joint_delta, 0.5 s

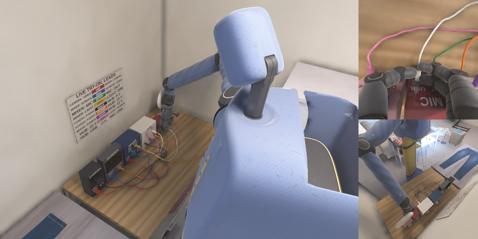R joints 57 79 -95 75 -50 7 9, 534 -849 38, 4 6 -100, 21 98 6, 3, tips 0 -15 159, 15 9 161, -15 13 160. Torso joints 915. Base. Camera 96 514 1234, 19 -76 -61, -96 -28 4

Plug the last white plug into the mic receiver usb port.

R504492502488494501497497t500523484i500480487m500479488 B500500500
